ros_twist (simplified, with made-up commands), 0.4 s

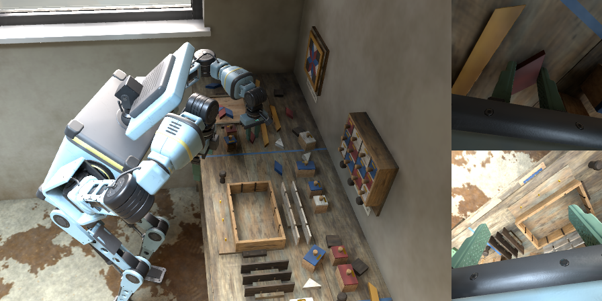R 419 -108 313, 0 0 -100, 0 100 0, 110. L 470 401 19, 0 0 -100, -72 -70 0, 30. Base. Camera 719 -977 1211, -19 71 -68, 96 27 2

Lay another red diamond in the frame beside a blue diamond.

right_twist: {linear: {x: 0.000, y: 0.000, z: 0.000}, angular: {x: 0.00, y: 0.00, z: 0.00}}
right_gripper: {position: 0.110}
left_twist: {linear: {x: 0.000, y: 0.000, z: 0.119}, angular: {x: 0.00, y: 0.00, z: 0.03}}
left_gripper: {position: 0.022}
cmd_vel: {linear: {x: 0.000, y: 0.000}, angular: {z: 0.000}}
